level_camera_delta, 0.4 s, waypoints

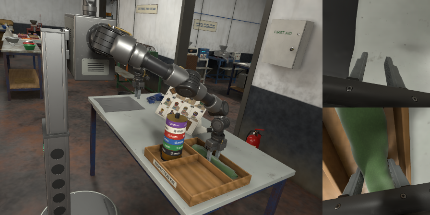R 348 632 1042, 0 100 0, 85 0 52, 47. L -118 512 1615, 0 100 0, 51 0 -86, 35. Base. Camera 654, 4 34 94, 99 -12 0

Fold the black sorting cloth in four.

R497493498500500500505 L501500500500500500501 B500500499
